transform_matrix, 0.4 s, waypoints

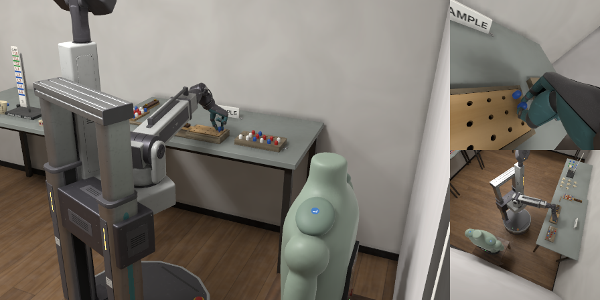R 655 166 842, 1 0 -100, 91 -42 0, 0, tips 15 36 121, 16 62 122, 7 33 70, -8 29 64, -17 31 57. Base. Camera -931 -1347 1673, 67 62 -40, 69 -73 2
matrix: 0.420 0.908 0.005 0.655 0.908 -0.420 0.004 0.166 0.006 0.003 -1.000 0.842; gripper: 0.000; thumb: 0.015 0.036 0.121; index: 0.016 0.062 0.122; middle: 0.007 0.033 0.070; ring: -0.008 0.029 0.064; little: -0.017 0.031 0.057
base: 0.000 0.000 0.000

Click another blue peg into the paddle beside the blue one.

matrix: 0.419 0.908 -0.002 0.653 0.908 -0.419 0.002 0.167 0.001 -0.002 -1.000 0.835; thumb: 0.018 0.061 0.111; index: 0.021 0.035 0.112; ring: -0.008 0.029 0.063; little: -0.016 0.030 0.058
